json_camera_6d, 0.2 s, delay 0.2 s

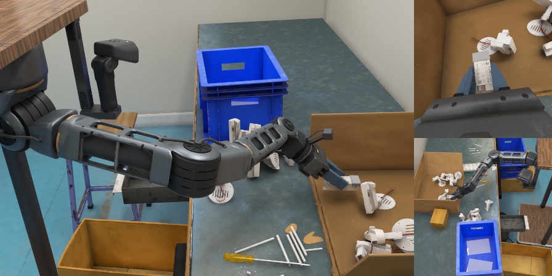R 366 113 1276, 79 56 23, -8 48 -87, 35. Camera 881, -5 -88 -48
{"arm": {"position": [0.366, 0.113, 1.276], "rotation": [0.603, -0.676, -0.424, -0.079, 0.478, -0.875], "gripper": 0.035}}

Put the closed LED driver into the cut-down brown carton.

{"arm": {"position": [0.373, 0.136, 1.287], "rotation": [0.596, -0.674, -0.436, -0.097, 0.479, -0.872], "gripper": 0.029}}
